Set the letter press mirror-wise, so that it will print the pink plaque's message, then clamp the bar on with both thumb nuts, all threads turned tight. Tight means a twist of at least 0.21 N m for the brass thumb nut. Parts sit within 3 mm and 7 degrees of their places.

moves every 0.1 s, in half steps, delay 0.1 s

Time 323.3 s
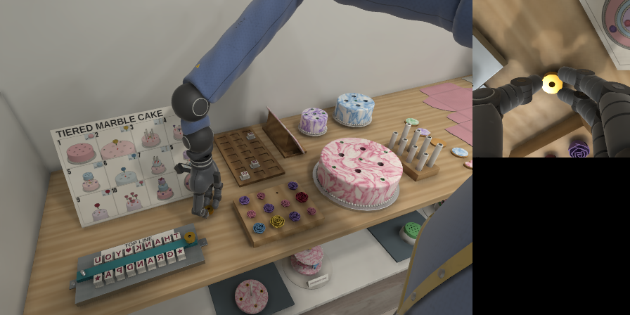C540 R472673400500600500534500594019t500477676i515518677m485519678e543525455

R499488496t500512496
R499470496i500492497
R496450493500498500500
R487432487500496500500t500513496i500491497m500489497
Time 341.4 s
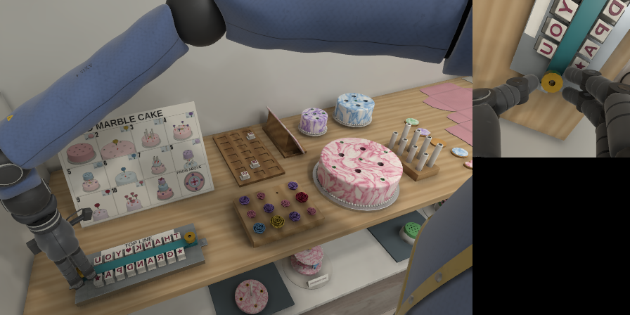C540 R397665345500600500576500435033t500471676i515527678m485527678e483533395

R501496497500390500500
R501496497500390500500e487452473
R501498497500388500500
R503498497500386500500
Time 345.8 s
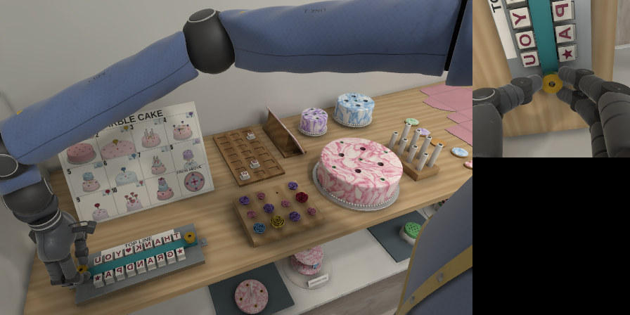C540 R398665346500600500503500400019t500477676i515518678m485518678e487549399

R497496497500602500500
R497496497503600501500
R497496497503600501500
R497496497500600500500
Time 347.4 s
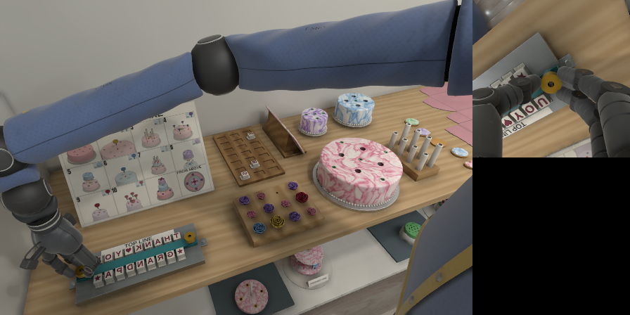C540 R398665345500600500404500528020t500475677i515517678m485517678e489561399

R501496497500448500500t500498500i500503500m500504500
R501496497502416499500t500497500i500504500m500505500
R501498497502400499500t500496500i500508500m500508500
R499498496500400500500t500499500
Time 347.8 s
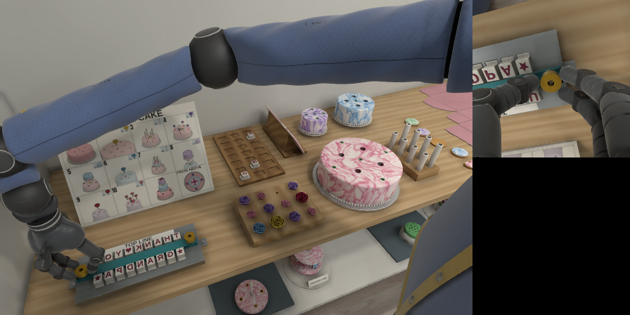C540 R398665345500600500401500484028t500471677i515521678m485522678e489557399

R499498498500400500500t500501500e490466495
R501496497500400500500
R502496499500398500500
R502498499500398500500
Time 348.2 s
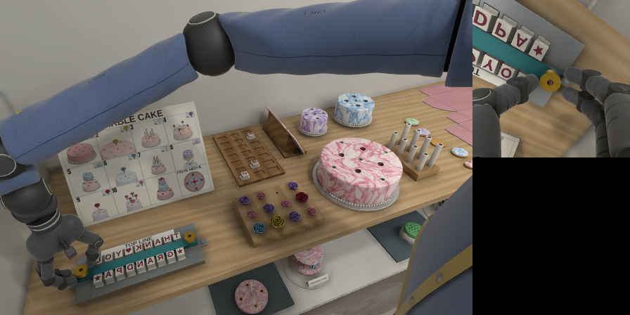C540 R398665345500600500438500422033t500471677i515527678m485527678e487550399

R499496498500396500500
R499498498502394499500e486458483
R499498498502394499500
R501496496500396500500
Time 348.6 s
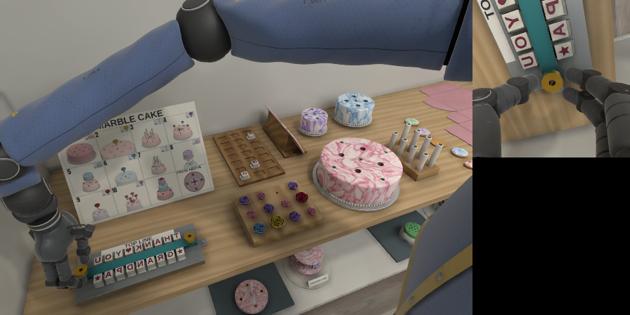C540 R397665346500600500510500401033t500472677i515527678m485527678e485542398

R501496496500394500500
R501496497500396500500
R501498497500392500500e484456478
R501498497500390500500
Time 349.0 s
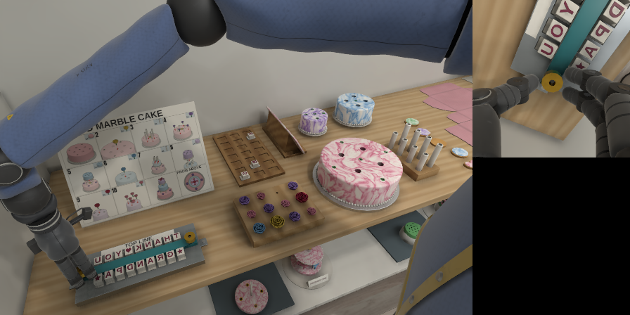C540 R397665345500600500577500436033t500472677i515527678m485527678e483533396

R501496496500390500500
R501498497500392500500
R501496497500388500500e488452468
R503496497500386500500
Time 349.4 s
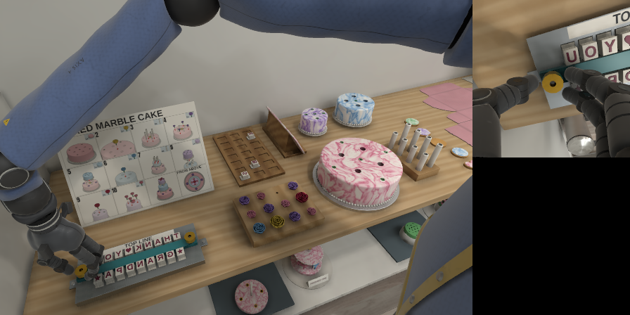C540 R397665345500600500599500512033t500472677i515527678m485527678e481523391

R501496497500386500500
R501496497500386500500
R501498497500386500500
R503498497500384500500
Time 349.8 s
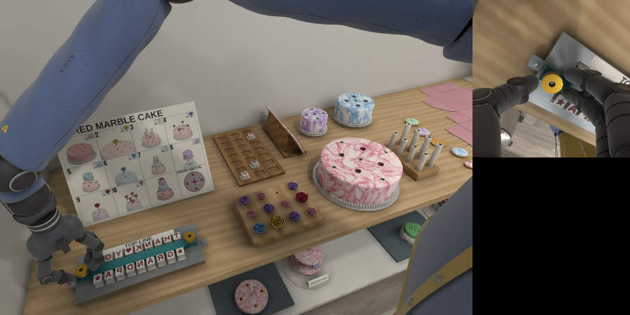C540 R397665345500600500558500582033t500472677i515527678m485527678e479512383

R502496499500386500500e487460447
R504496499500394500500
R504496499500402500500
R502498499500432500500e496494480
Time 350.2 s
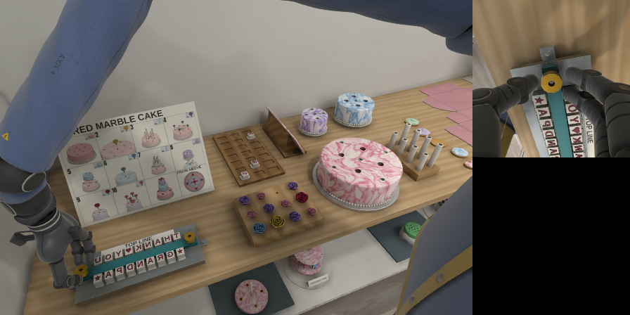C540 R398665345500600500480500598033t500472677i515527678m485527678e476502373

R500496500500470500500
R500498500
hold
Rt500502500i500498500m500498500
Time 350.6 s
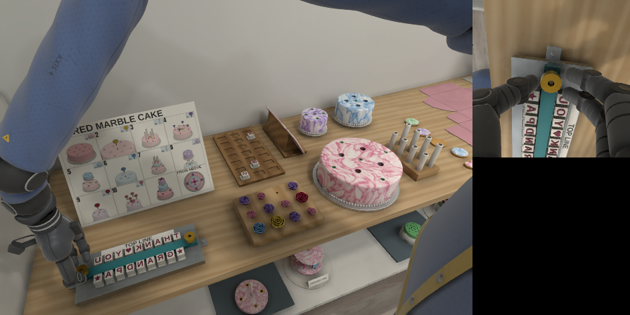C540 R398665345500600500459500591033t500472677i515527678m485527678e476500370

Rt500505500i500494500m500494500
R501498497500502500500t500505500e499518511
R501498497500504500500t500505500i500494500m500494500e501520516
Rt500500499i500494500m500494500e502522518
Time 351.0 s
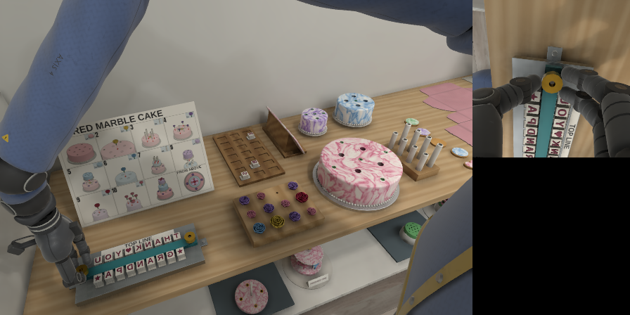C540 R398665345500600500460500592024t500475677i515522678m485522678e476501371

R501498497500504500500t500499500i500494500m500494500
R501498497500506500500t500503499i500499499m500498499e501524516
R501498496500512500500t500509498i500497498m500497498e502534525
R501498496500520500500t500513496i500494497m500493497e504540532
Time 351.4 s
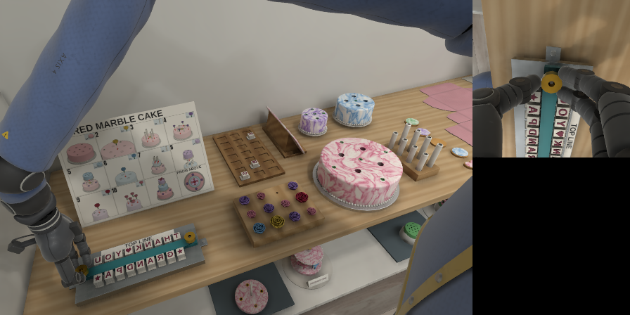C540 R398665345500600500464500593022t500475677i515519678m485519679e477503374

R501498496500548500500t500513495i500492497m500490496e509556548
R499498498500584500500t500512496
R499498498500606500500i500491497m500489496
R499498498500612500500
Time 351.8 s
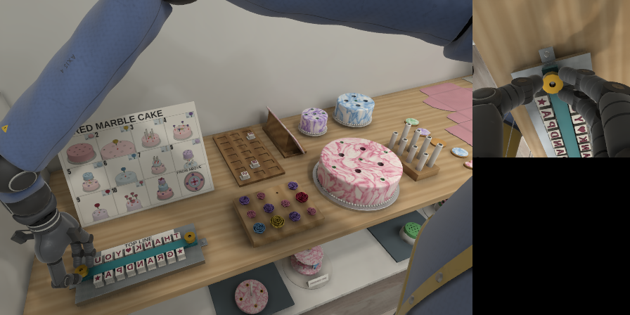C540 R397665345500600500507500600019t500478676i515519678m485520678e479513384

R499498496500614500500
R499498496502612499500
R499498496502610499500
R499498496501610502500
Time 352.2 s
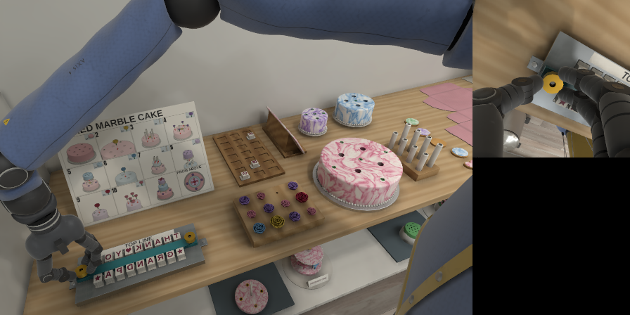C540 R397665345500600500578500562019t500478676i515519678m485520678e481524391

R499496496501608502500e504546513
R499496496500600500500e501530502
R499498496500590500500
R498496494500588500500
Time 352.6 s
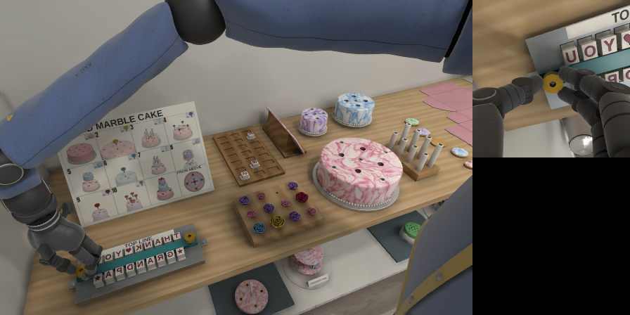C540 R397665345500600500600500491019t500478676i515519678m485520678e483532395

R501496496500596500500
R501498496500602500500
R498496494501604502500e505540503
R498496494501604502500
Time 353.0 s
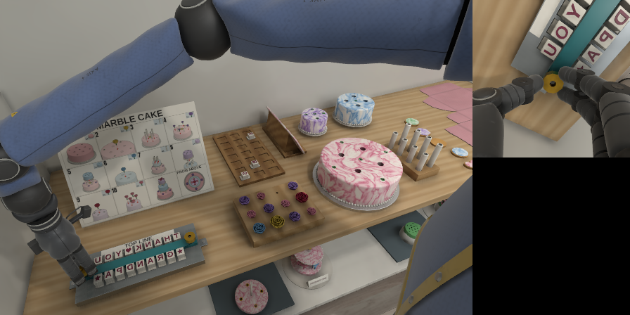C540 R398665346500600500570500428019t500478676i515519678m485520678e485541398

R498496494500606500500
R498498494500604500500
R498496494500602500500
R498496494500600500500e502530493
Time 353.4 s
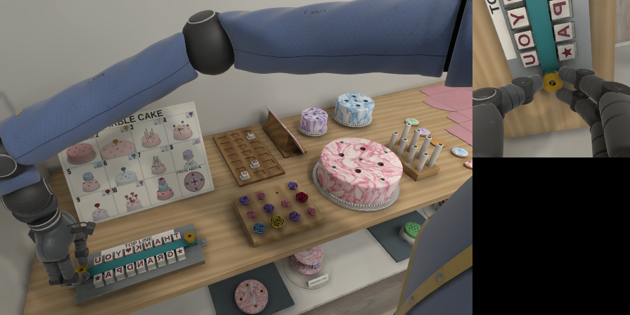C540 R398665346500600500500500400018t500478677i515518678m485517677e487549399

R498496494500602500500m500493498
R498496494501600502500
R498496494501600502500
R498496494501600502500
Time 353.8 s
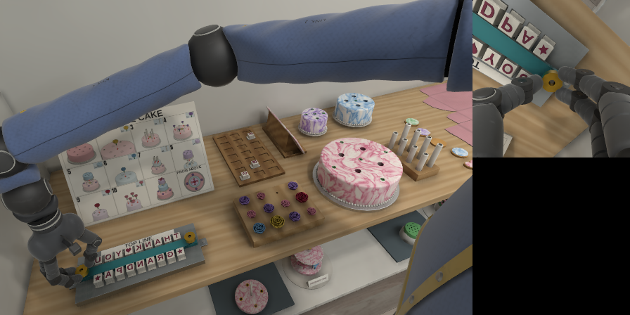C540 R398665346500600500433500426018t500477677i515518678m485517677e488556399

R498496492500600500500
R498496492500600500500e501522489
R498496492501598502500e498508492
R498496492501596502500e496500493
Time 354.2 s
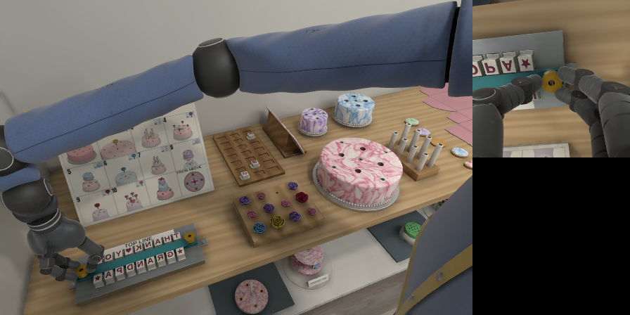C540 R398665346501600500400501490018t500477677i515517678m485516677e490562399

R498496492500572500500e498498494
R498496492500534500500
hold
hold
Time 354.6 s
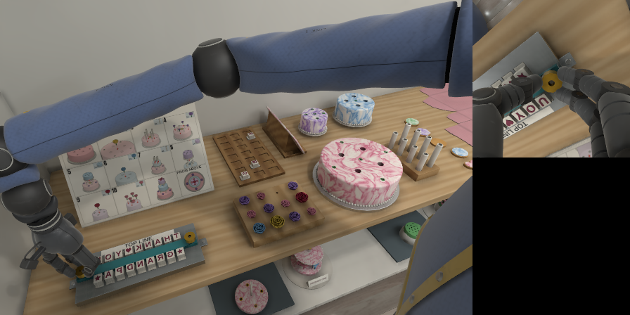C540 R398665346501600500405501532017t500477677i515517678m485516677e490562398

Rt500509497i500495499m500496499e497492497
R496496495501494502500t500503499i500499499m500499499
R496494495501486502500t500499500i500501500m500501500e495486497
R498496494500476500500t500498500i500502500m500502500
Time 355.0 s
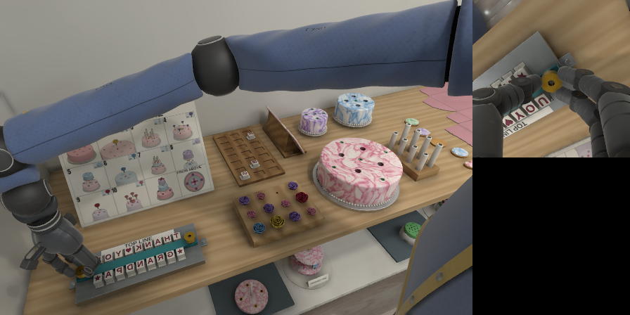C540 R398665346500600500404500529019t500476677i515518678m485516677e489561399

R498496494500446500500t500497500i500504500m500504500
R500498494500416500500t500497499i500506500m500506500
R501496497500400500500t500496499i500507500m500509500e491472497
R499496498500398500500m500507500
